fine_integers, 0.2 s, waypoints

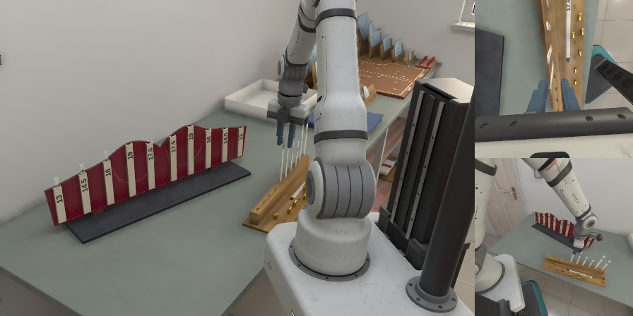R -15 -474 188, 0 0 -100, -74 67 -1, 22. Base. Camera 461 682 768, -25 -85 -46, -97 26 4
-1493,-47378,18809,-12724,28697,-85,2162,0,0,0

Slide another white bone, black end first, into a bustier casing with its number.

-1409,-47412,18852,-12724,28696,-81,0,12,-1,0
